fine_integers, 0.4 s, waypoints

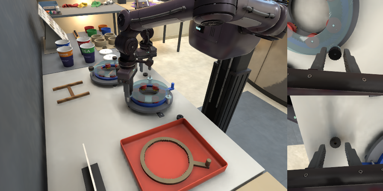R 311 -221 47, 0 0 -100, 100 1 0, 42. L 498 0 83, 0 0 -100, 65 76 0, 37. Base. Camera 714 591 519, -35 -73 -59, -90 43 1
31114,-22085,4676,-22135,-22277,-28,4172,49814,-6,8277,-10880,-29420,11,3661,0,0,0

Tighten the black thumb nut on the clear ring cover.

31183,-22143,4651,-22186,-22185,33,4172,49861,37,8312,2840,-31260,-66,3661,-26,-2,2
